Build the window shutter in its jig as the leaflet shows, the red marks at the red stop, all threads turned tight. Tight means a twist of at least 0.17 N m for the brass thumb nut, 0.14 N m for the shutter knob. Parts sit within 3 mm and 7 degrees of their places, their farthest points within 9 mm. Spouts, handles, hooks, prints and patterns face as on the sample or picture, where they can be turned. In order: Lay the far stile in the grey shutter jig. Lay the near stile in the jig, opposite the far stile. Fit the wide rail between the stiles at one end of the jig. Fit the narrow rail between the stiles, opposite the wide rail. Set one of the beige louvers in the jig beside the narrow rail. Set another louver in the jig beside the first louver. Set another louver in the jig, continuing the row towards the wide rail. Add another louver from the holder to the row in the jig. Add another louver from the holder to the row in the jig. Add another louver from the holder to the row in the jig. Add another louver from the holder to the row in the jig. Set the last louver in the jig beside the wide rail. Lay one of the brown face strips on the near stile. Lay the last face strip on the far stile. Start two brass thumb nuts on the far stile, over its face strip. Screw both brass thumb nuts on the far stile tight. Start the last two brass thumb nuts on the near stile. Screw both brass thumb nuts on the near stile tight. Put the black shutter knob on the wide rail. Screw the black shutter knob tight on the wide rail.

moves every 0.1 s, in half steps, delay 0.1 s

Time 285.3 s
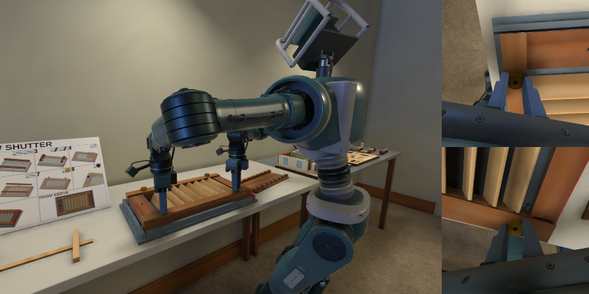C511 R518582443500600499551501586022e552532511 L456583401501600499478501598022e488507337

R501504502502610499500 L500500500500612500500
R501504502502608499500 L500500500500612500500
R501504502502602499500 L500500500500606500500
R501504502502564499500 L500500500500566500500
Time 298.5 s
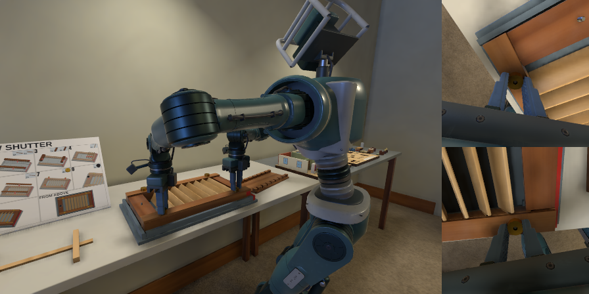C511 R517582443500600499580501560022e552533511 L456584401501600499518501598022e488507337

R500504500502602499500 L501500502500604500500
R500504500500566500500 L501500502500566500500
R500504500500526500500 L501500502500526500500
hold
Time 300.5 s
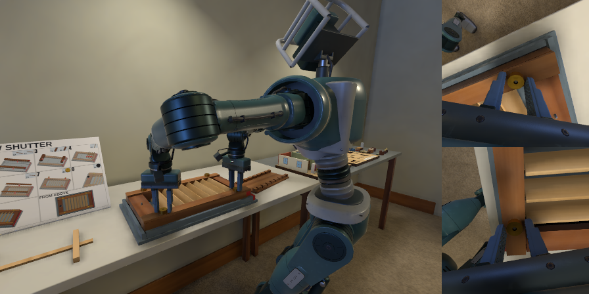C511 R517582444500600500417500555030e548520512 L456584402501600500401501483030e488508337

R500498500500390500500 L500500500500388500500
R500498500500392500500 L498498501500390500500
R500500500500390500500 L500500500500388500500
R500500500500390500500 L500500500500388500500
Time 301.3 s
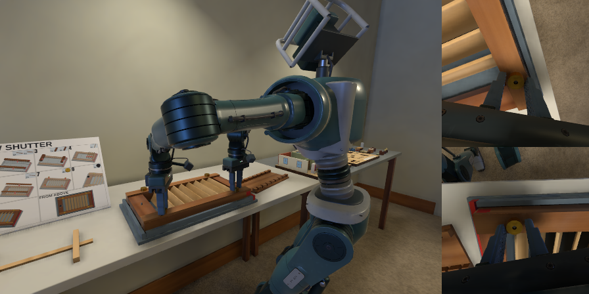C511 R517582444499600500448499414030e547513512 L456584402501600500522500402030e489508337

R498500501500392500500 L500500500500390500500
R500500500502388499500 L500500500500388500500
R500500500502390499500 L500502500499390498500
R500498500500390500500 L500500500499388498500
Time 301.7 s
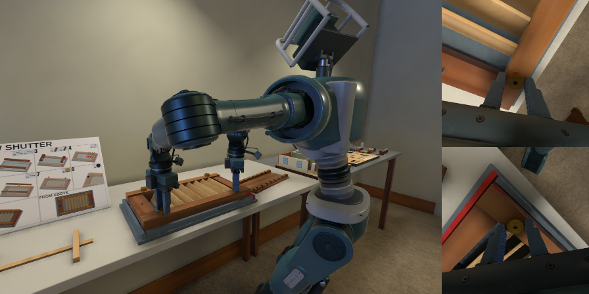C511 R517582444499600500515500401030e547513512 L456584402500600500580500440030e489508336

R500500500500398500500 L500500500500396500500
R500500500500434500500 L500500500500432500500
hold
R500500500500496500500
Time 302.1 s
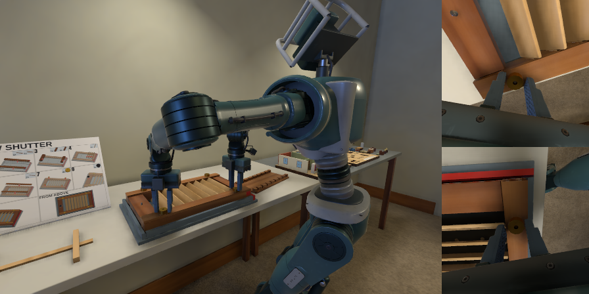C511 R517582444500600500575500433030e546511511 L456584401501600500600499506030e489509337

hold
R500500500
R500500500500508500470 L500500500500508500470
R500500500500546500500 L500500500500544500500e498494501
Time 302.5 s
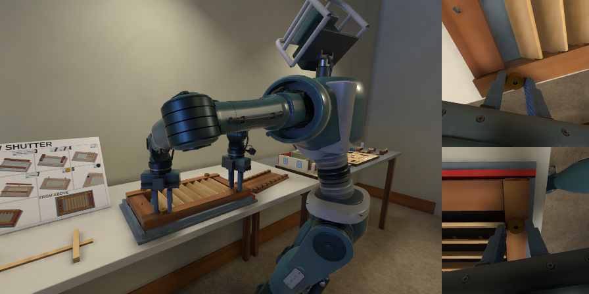C511 R517582444500600500575500434030e546511511 L456584401501600500600499506030e489509337

R498500501500590500500 L500500500500582500500
R498500501500612500500 L500500500500602500500
R498500501500616500500 L500500500500608500500
R498500501500614500500 L501500502500608500500
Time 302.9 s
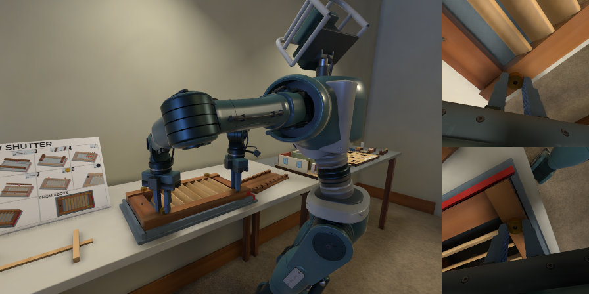C511 R517582443500600500531500405022e547512512 L456584401501600500591499458022e488508337

R498500501500614500500 L501500502500606500500
R498500501500616500500 L501500502500608500500
R498500499500616500500 L501500502501608502500
R498500499500616500500 L501500502500608500500
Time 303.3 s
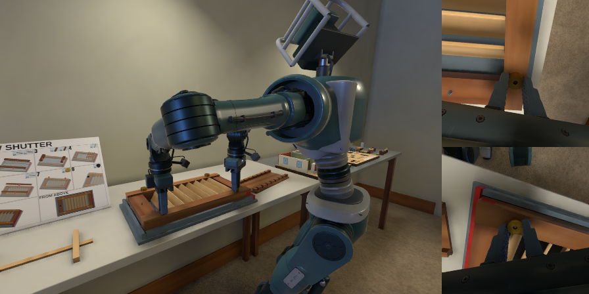C511 R517582444500600500442500418022e547514512 L456584401501600500526499403022e488508337

R498500499500616500500e502520501 L501500502500608500500e498494501
R498500499501616502500 L501500502500608500500
R498500499501614502500 L501500502500606500500
R497500497500614500500 L501500502500608500500
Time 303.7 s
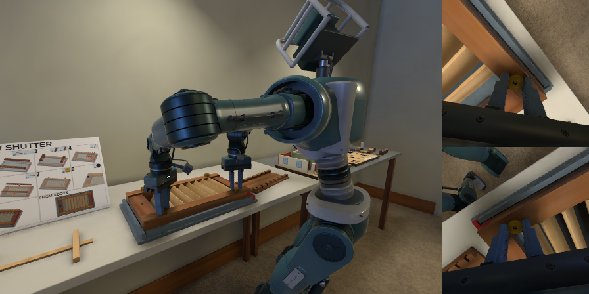C511 R518582444500600500402500478022e548517512 L456584401501600499459500409022e488508337

R497500497501616502500 L501500502500608500500
R497500497501616502500 L501500502500608500500
R495500497499614502500 L501500502500606500500
R496500499499614502500e506524498 L501500502500606500500
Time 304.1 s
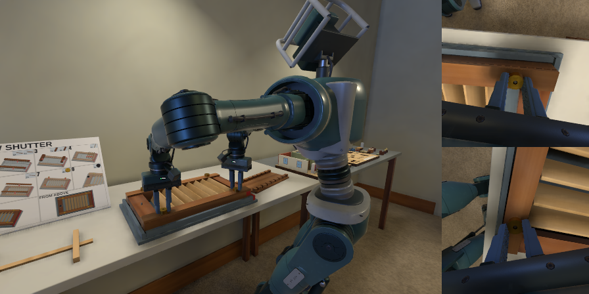C511 R518582444501600500418500557022e548520512 L456584401501600500407500464022e488508337

R496500499499618502500 L501500502500608500500
R496502499501618502500 L501500502500608500500
R501502502500620500500 L501500502500610500500
R501502502500618500500 L500500500500610500500
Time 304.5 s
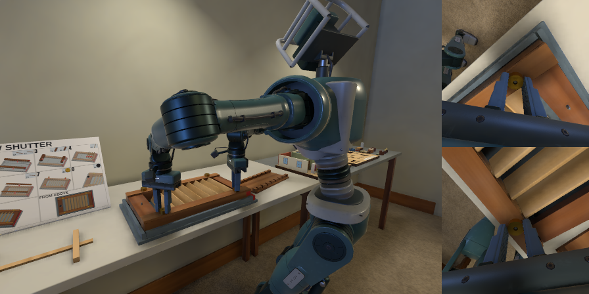C511 R517582443500600500486500599024e549525512 L456584401500600500408501538023e488508337

R502502499500616500500 L500500500500610500500
R500502500502616499500 L498500501500610500500e498494501
R502502499500616500500e510534491 L498500501500610500500
R500502500500618500500 L498500501500610500500
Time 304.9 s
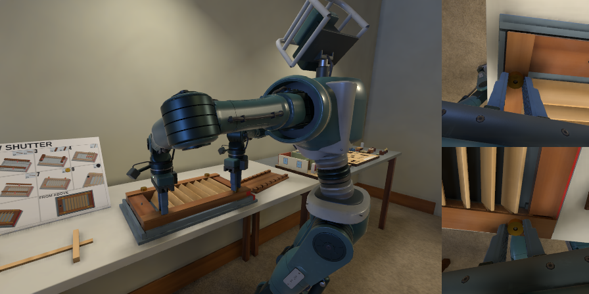C511 R517582444499600500564501577024e551530511 L456584401501600500462501592023e488508337

R499502498500608500500 L501500502500602500500
R500502500500570500500 L501500502500566500500
R499502498500528500500
hold
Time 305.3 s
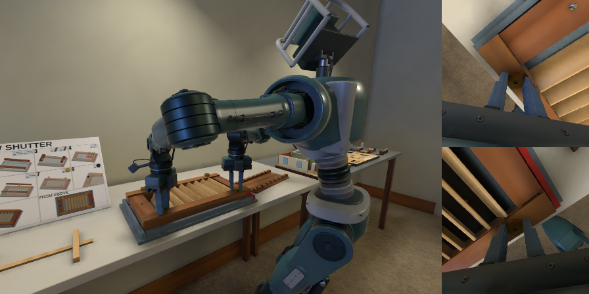C511 R517582444499600500599501516024e553536510 L456584401501600499527501596023e488508337

hold
R500500500500522500500 L499500502502522499500
R500502500500538500500 L499500502502540499500
R500502500500530500500 L501500502500532500500
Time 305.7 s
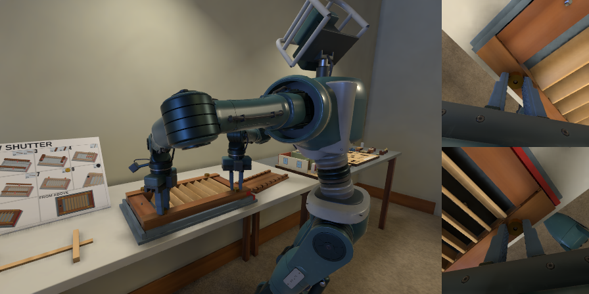C511 R517582444499600500600501508024e553536510 L456584401501600500534500594023e488508337

hold
hold
hold
R500500500500500500514 L501500502500502500514
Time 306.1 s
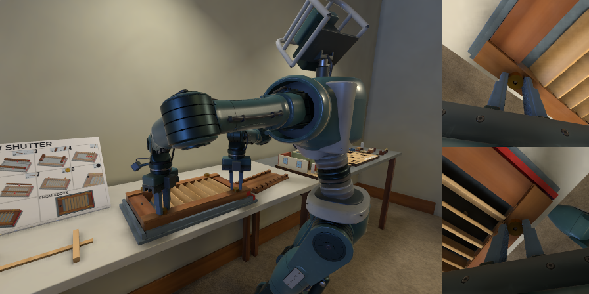C511 R517582444499600500600501495023e553537509 L456584401501600499545500589023e488508337

hold
hold
hold
R500492500 L499492498
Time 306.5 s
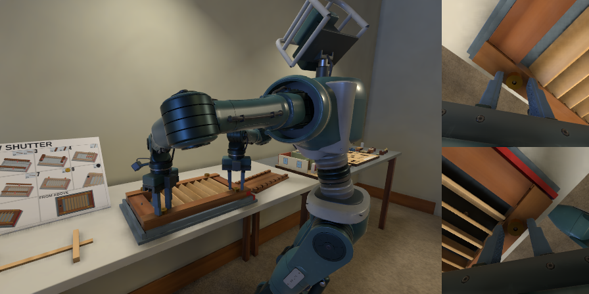C511 R517582444499600500600501494037e553537509 L456584402501600500546500589037e488508337

R500478500 L498480499500498500500
R499462504 L500466500500496500500
R500450513500504500500 L502454499500494500500
R502456535500508500500 L506450500500486500500
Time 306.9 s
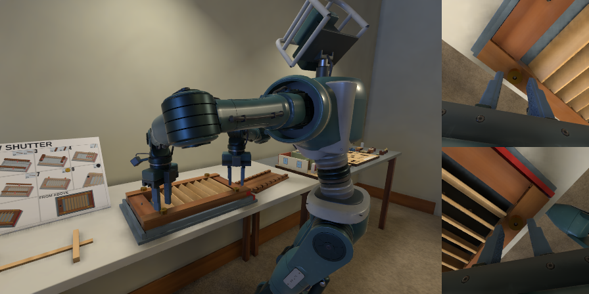C511 R517576444499600500600501494037e553536510 L456579402501600500545500589037e489507336

R504476568500516500500 L513456500500472500500
R508496594500522500500 L521468502500458500500
R509506606500524500500 L526476503500446500500
R509508610500526500500 L530478501500438500500
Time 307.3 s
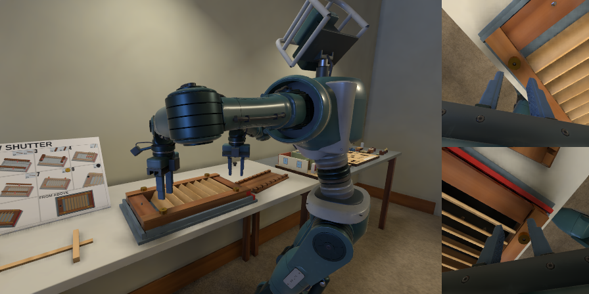C511 R518572463499600500598501479037e560534523 L460570402500600500517500599037e491506334

R509510612502526499500 L532478501500436500500
R508510615502526499500 L532478501500436500500
R509510612500526500500 L529480499499438498500
R509510612500526500500 L525484501501446498500
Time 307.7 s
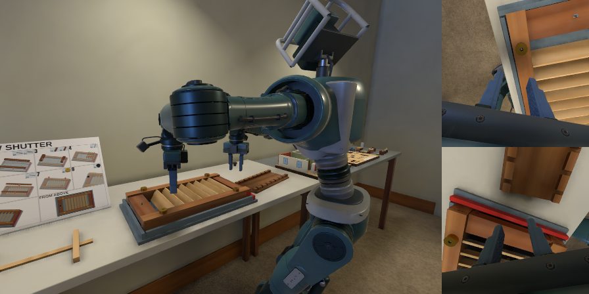C511 R520574486499600500592501461037e574533537 L467565402500600499471501596037e493505332

R509510612500526500500 L521486500500454500500
R507508613500526500500 L517490501500466500500
R509508612500526500500 L511492501500476500500
R509508610500526500500 L504496501500486500500
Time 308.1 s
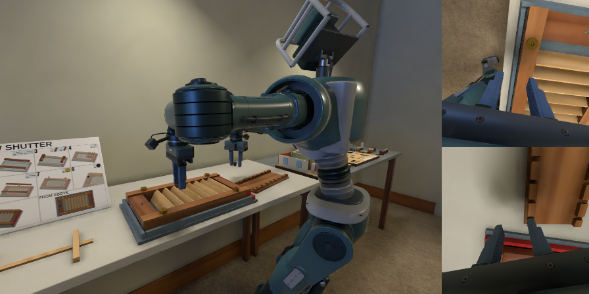C511 R521576507499600500584501446037e585532544 L470563402500600500449500586037e494505331

R509510612502526499500 L502498499
R507510613502526499500
R507510613500528500500
R509508610500526500500
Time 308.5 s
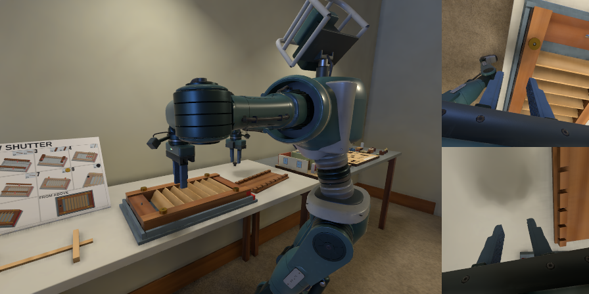C511 R522578531499600500572500431037e595530548 L470562402500600500445500583037e494505331

R510508614500526500500
R509508612502526499500
R507508613502528501500
R507508611502526501500
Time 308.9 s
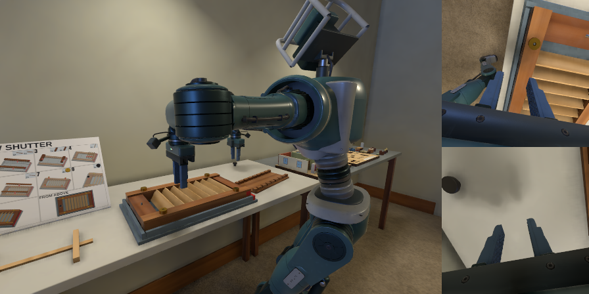C511 R524580558499600500555500417037e599528550 L470562402500600500445500583037e494505331

R509508610500526500500
R507508598500522500500
R504506582502518501500
R502504562502514501500
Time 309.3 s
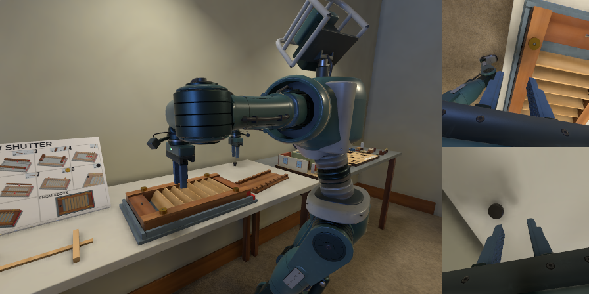C511 R525581579499600500541500409037e595525550 L470562402500600500445500583037e494505331

R502504541500510500500
R501502523500506500500
hold
hold
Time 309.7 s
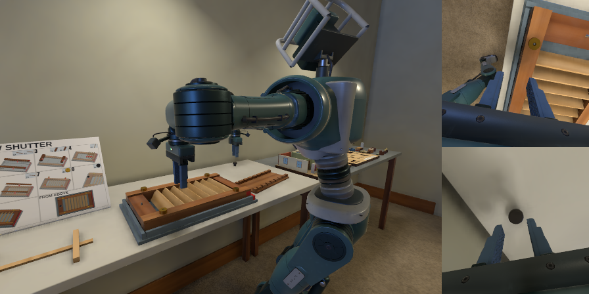C511 R525582585499600500536500407037e592524549 L470562402500600500445500583037e494505331

hold
hold
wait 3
R498512499500500500509
R497526497
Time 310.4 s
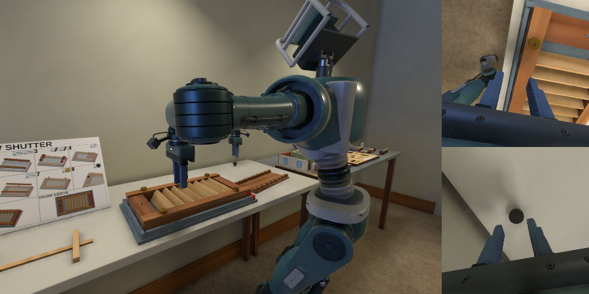C511 R525582585499600500536500407037e592524549 L470562402500600500445500583037e494505331

R497538497
R498542499
R498542499
R499536498
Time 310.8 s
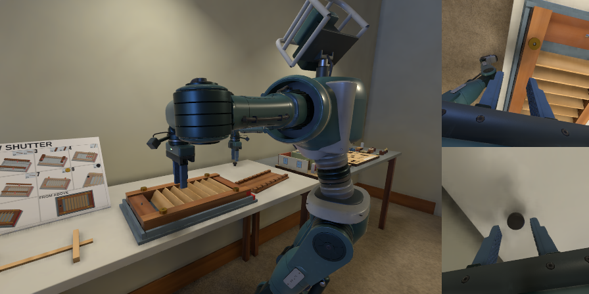C511 R524591585499600500536500407046e590528547 L470562402500600500445500583037e494505331

R500528500
R500522500
R500514500
hold
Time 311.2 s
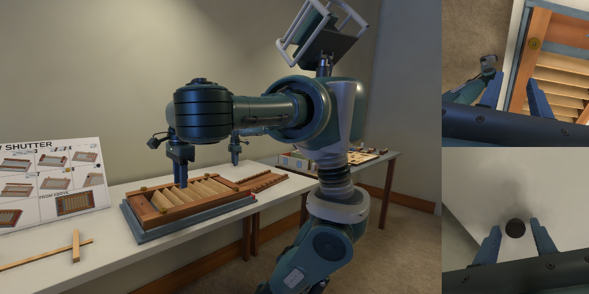C511 R524596585499600500536500407046e589530546 L470562402500600500445500583037e494505331

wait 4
R500498500
hold
R500498500
hold
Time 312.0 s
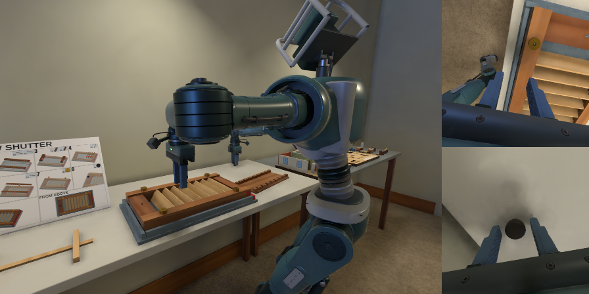C511 R524596585499600500536500407046e589530546 L470562402500600500445500583037e494505331

hold
R500500500500500500460
R500500500500500500460
R500500500500500500460
R500500500500500500467
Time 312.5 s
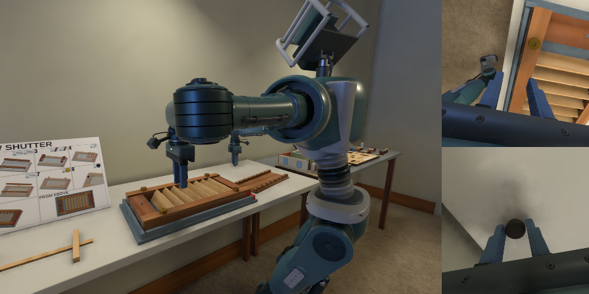C511 R524596585499600500536500407029e589530546 L470562402500600500445500583037e494505331

hold
hold
R500498500
R500486500
R500470500500498500500
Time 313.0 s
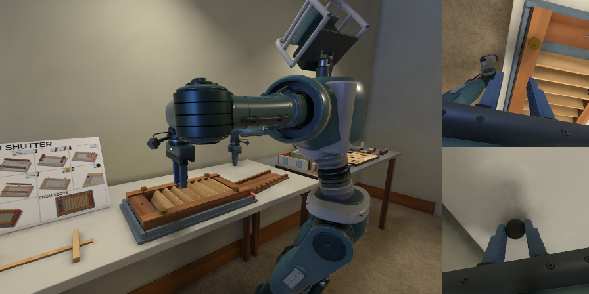C511 R524595585499600500536500407028e589530546 L470562402500600500445501583037e494505331

R500450494500490500500
R499440484500480500500
R498450471500464500500
R496470459500450500500
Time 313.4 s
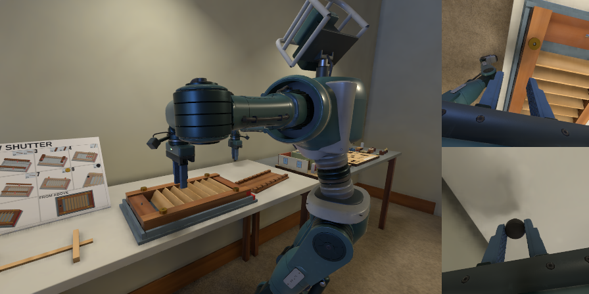C511 R524585582499600500545501411028e592527549 L470562402500600500445500583037e494505331

R497488451500440500500
R496494447500434500500
R496496445500432500500
R496496445499430498500
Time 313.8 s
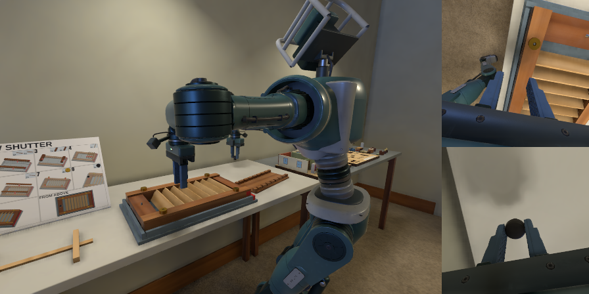C511 R524582570499600501583502444028e597526551 L470562402500600500445501583037e494505331

R498498444498430499500
R496496445498432501500
R496496445500432500500
R496496445500432500500
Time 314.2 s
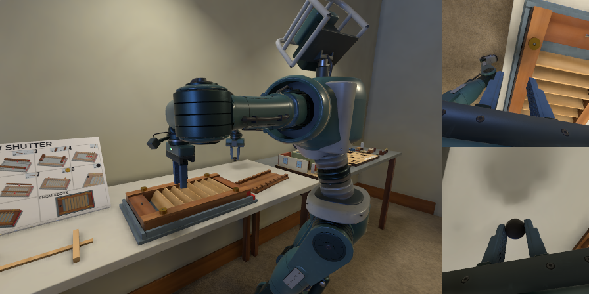C511 R523581560499600500599501486028e599526551 L470562402500600500445501583037e494505331

R496494445500432500500
R494494447500432500500
R494496447500432500500
R496496445498432499500
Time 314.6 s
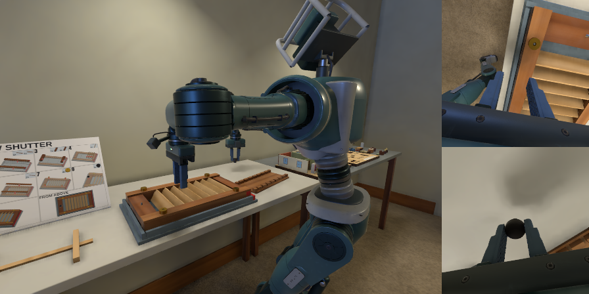C511 R522580548499600501593501535028e599526551 L470562402500600500445501583037e494505331

R496496447498434499500
R494496447500432500500
R492496446500432500500
R492496446500432500500
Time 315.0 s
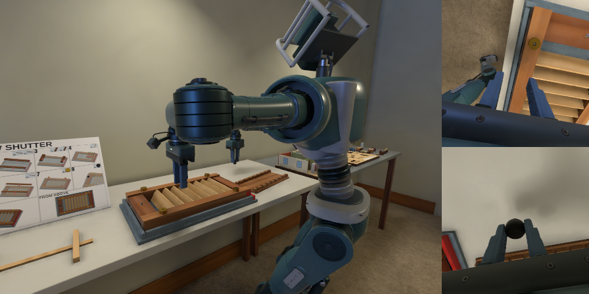C511 R522579537499600500565500576028e597526551 L470562402500600500445501583037e494505331

R492496448498432501500
R493496450498432501500
R491494450500432500500
R491496449500432500500
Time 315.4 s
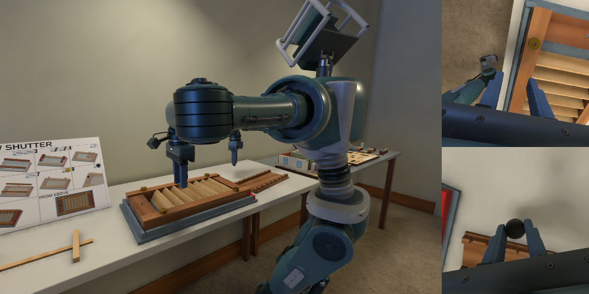C511 R520579526499600500521501598028e593525550 L470562402500600500445501583037e494505331

R489496449500432500500
R489496451500432500500
R490496453500432500500
R489496451500432500500
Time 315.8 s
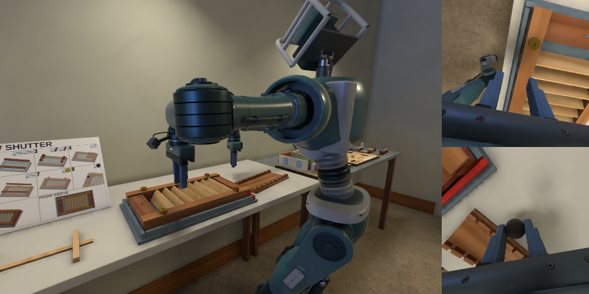C511 R519578515499600500471500596028e588525548 L470562402500600500445501583037e494505331

R487496452500432500500
R487496452500432500500
R486496454498432501500
R486494454498432501500
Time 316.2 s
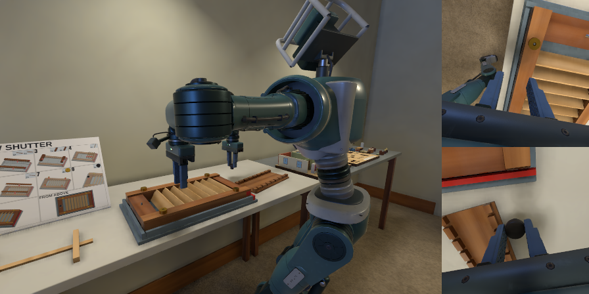C511 R516577505499600500428499570028e581524545 L470562402500600500445501583037e494505331

R486496454500432500500
R486496454500432500500
R484496455500432500500
R484496455500432500500
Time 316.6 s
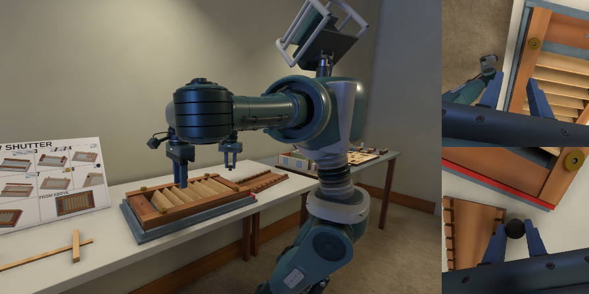C511 R513576495499600500404499526028e575523541 L470562402500600500445501583037e494505331

R482496455500432500500
R482496455500432500500
R483496457500432500500
R483494457500430500500
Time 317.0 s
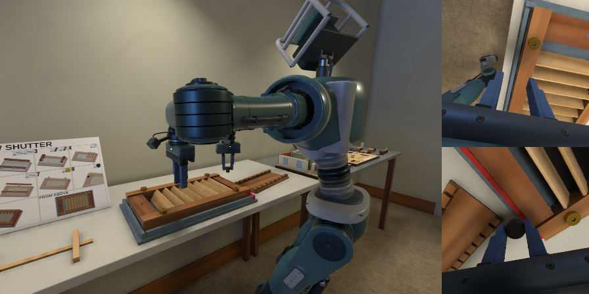C511 R510575486499600500403499477028e568521537 L470562402500600500445501583037e494505331

R481494458500432500500
R480496456500432500500
R481496458500432500500
R481496458500432500500
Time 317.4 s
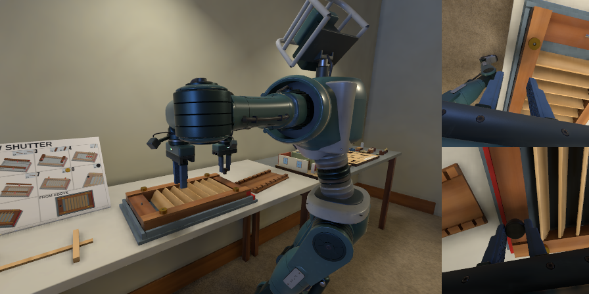C511 R506574477499600500426500433028e561519531 L470562402500600500445501583037e494505331

R481496458500432500500
R481496458500432500500
R481496458500432500500
R482496455500430500500
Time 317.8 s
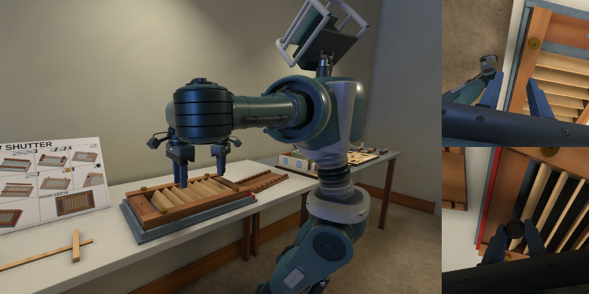C511 R502573468500600500467500405028e555517524 L470562402500600500445501583037e494505331

R483496457498432501500
R482496462498436501500
R484496467500446500500
R487496472500458500500
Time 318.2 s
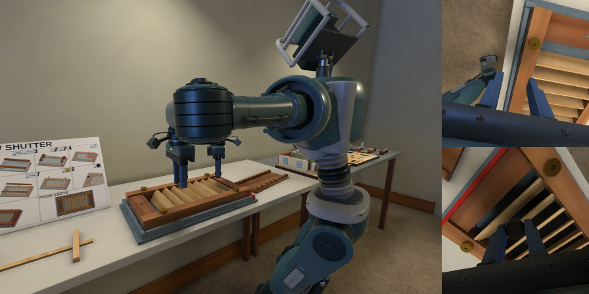C511 R499573459500600500515500401028e550515516 L470562402500600500445501583037e494505331

R492498480500470500500
R496498489500480500500
R498500494
R499500498500496500500
